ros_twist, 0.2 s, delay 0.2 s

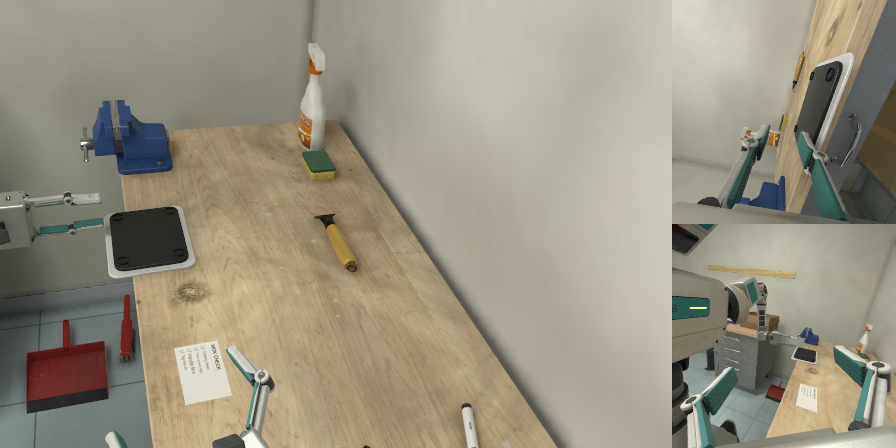R 449 -52 1149, -28 96 -7, 89 29 34, 144. L 356 620 947, 100 5 -3, -3 -4 -100, 48. Camera 418 -552 1753, 30 75 -58, 95 -31 9

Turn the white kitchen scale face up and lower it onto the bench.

right_twist: {linear: {x: 0.000, y: 0.000, z: 0.000}, angular: {x: 0.00, y: 0.00, z: 0.00}}
right_gripper: {position: 0.144}
left_twist: {linear: {x: -0.006, y: -0.047, z: -0.073}, angular: {x: 0.00, y: 0.00, z: 0.00}}
left_gripper: {position: 0.048}
